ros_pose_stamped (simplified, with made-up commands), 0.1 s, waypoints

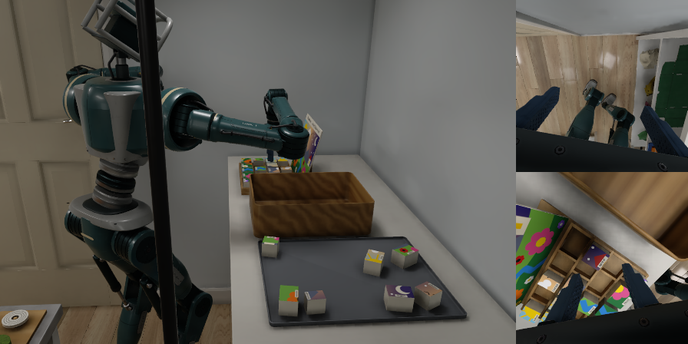R 426 -298 147, 1 -1 -100, -100 3 -1, 54. L 379 263 191, 0 -1 -100, 42 -91 0, 110. Base. Camera -786 -1079 630, 76 54 -35, 58 -81 1
right_pose: {position: {x: 0.4256, y: -0.2979, z: 0.1472}, orientation: {x: -0.696, y: 0.718, z: -0.007, w: 0.003}}
right_gripper: {position: 0.0540}
left_pose: {position: {x: 0.3789, y: 0.2628, z: 0.1906}, orientation: {x: 0.976, y: 0.216, z: -0.003, w: 0.002}}
left_gripper: {position: 0.1100}
base: {forward: 0.0000, left: 0.0000, turn_left: 0.000}

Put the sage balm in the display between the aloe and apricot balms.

right_pose: {position: {x: 0.3757, y: -0.3573, z: 0.1578}, orientation: {x: -0.613, y: 0.790, z: -0.001, w: 0.002}}
left_pose: {position: {x: 0.3788, y: 0.2627, z: 0.1908}, orientation: {x: 0.976, y: 0.216, z: -0.002, w: 0.002}}
base: {forward: 0.0005, left: 0.0003, turn_left: 0.001}
